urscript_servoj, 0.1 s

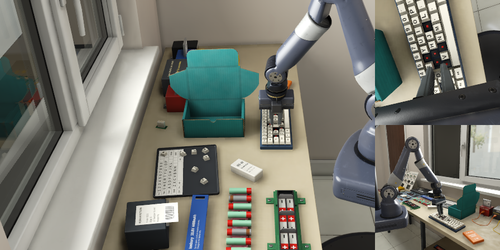R joints 4 33 112 -22 30 81, 423 -69 56, 9 -20 -98, -92 -40 -1, 15. Torso joints 452. Base. Camera -133 1373 1057, 45 -71 -54, -87 -48 -9
servoj([0.0753, 0.5836, 1.9508, -0.3837, 0.5305, 1.4124])
rq_move(220)
set_torso([0.452])
set_base([0.000, 0.000, 0.0000])

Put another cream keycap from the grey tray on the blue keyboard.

servoj([0.0764, 0.5899, 1.9517, -0.3910, 0.5251, 1.4159])
rq_move(227)
set_base([0.000, 0.000, -0.0002])
